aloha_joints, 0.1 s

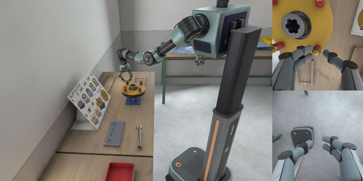R joints -8 28 121 29 -109 105, 363 -322 1040, 0 0 -100, 0 -100 0, 22, tips 0 -20 145, 12 19 146, -12 19 147. L joints 43 7 45 8 -92 -138, 614 301 998, -5 -4 -100, 67 74 -7, 24, tips 0 22 145, 12 -19 146, -12 -20 146. Torso joints 931. Base. Camera -561 1053 1699, 70 -51 -50, -60 -80 -4
[0.755, 0.131, 0.794, 0.131, -1.608, -2.402, 0.19, 0.000, 0.022, 0.145, 0.012, -0.019, 0.146, -0.012, -0.020, 0.146, -0.142, 0.483, 2.115, 0.512, -1.907, 1.826, 0.17, 0.000, -0.020, 0.145, 0.012, 0.019, 0.146, -0.012, 0.019, 0.147, 0.931, 0.000, 0.000, 0.000]

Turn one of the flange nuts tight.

[0.722, 0.139, 0.851, 0.155, -1.608, -1.896, 0.19, 0.000, 0.021, 0.145, 0.012, -0.021, 0.146, -0.012, -0.020, 0.147, -0.142, 0.483, 2.115, 0.512, -1.907, 1.826, 0.17, 0.000, -0.020, 0.145, 0.012, 0.018, 0.146, -0.012, 0.019, 0.147, 0.931, 0.000, 0.000, 0.000]
